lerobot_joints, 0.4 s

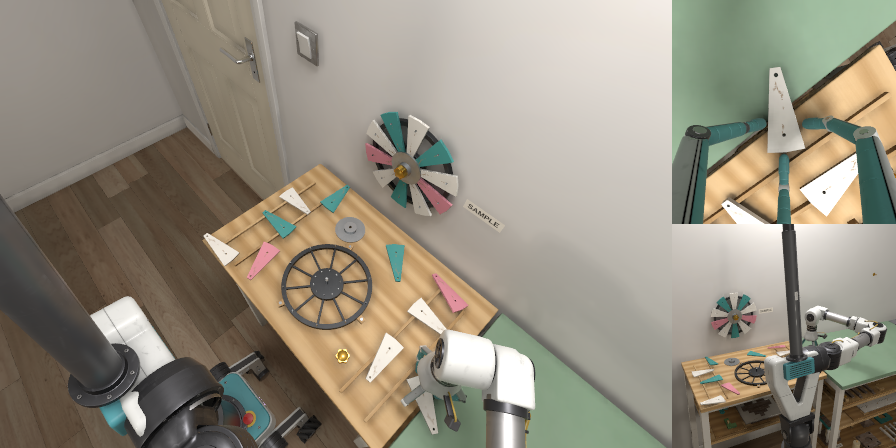R joints 107 82 -88 114 -88 95 103, 454 -368 12, 0 0 -100, -32 95 0, 58, tips 0 -35 200, 31 18 199, -31 18 199. Torso joints 184. Camera 223 -313 867, 40 39 -83, 71 -71 1
{"j1.pos": 106.5, "j2.pos": 82.5, "j3.pos": -88.1, "j4.pos": 114.3, "j5.pos": -87.7, "j6.pos": 94.9, "j7.pos": 103.3, "grip.pos": 33, "thumb_x.pos": 0.0, "thumb_y.pos": -35.2, "thumb_z.pos": 199.7, "index_x.pos": 30.6, "index_y.pos": 18.1, "index_z.pos": 199.4, "middle_x.pos": -30.5, "middle_y.pos": 17.6, "middle_z.pos": 199.3, "t1.pos": 183.9}

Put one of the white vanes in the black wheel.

{"j1.pos": 106.4, "j2.pos": 82.5, "j3.pos": -88.2, "j4.pos": 114.3, "j5.pos": -87.8, "j6.pos": 94.8, "j7.pos": 103.3, "grip.pos": 23, "thumb_x.pos": 0.0, "thumb_y.pos": -28.2, "thumb_z.pos": 198.8, "index_x.pos": 23.1, "index_y.pos": 13.8, "index_z.pos": 198.4, "middle_x.pos": -22.9, "middle_y.pos": 13.2, "middle_z.pos": 198.3, "t1.pos": 183.7}
